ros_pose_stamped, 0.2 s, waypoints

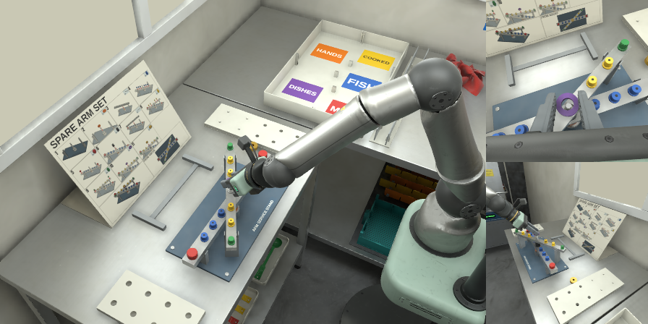R 580 194 154, 68 -18 -71, -26 -97 0, 29. Camera 168 891 1089, 32 -60 -73, -88 -48 0
pose: {position: {x: 0.5796, y: 0.1936, z: 0.1540}, orientation: {x: 0.916, y: -0.120, z: 0.380, w: 0.050}}
gripper: {position: 0.0290}

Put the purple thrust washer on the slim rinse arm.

pose: {position: {x: 0.5795, y: 0.1936, z: 0.1330}, orientation: {x: 0.916, y: -0.120, z: 0.380, w: 0.050}}
gripper: {position: 0.0004}
